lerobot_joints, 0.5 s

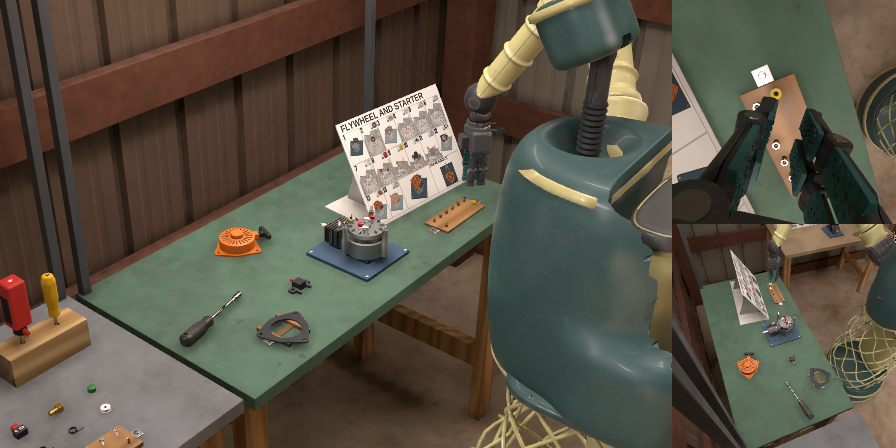R joints 149 41 -16 111 -46 -33 134, 582 -576 102, 0 1 -100, -76 66 1, 23. Torso joints 708. Base. Camera -509 1472 1279, 53 -69 -50, -79 -61 0
{"j1.pos": 148.5, "j2.pos": 41.1, "j3.pos": -16.1, "j4.pos": 110.8, "j5.pos": -45.7, "j6.pos": -32.6, "j7.pos": 134.0, "grip.pos": 21, "t1.pos": 707.6, "forward.pos": 0.0, "left.pos": 0.0, "turn_left.pos": 0.0}

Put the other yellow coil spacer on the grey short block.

{"j1.pos": 143.7, "j2.pos": 42.7, "j3.pos": -18.1, "j4.pos": 108.7, "j5.pos": -45.9, "j6.pos": -28.0, "j7.pos": 136.4, "grip.pos": 21, "t1.pos": 707.0, "forward.pos": 0.0, "left.pos": 0.0, "turn_left.pos": 0.0}
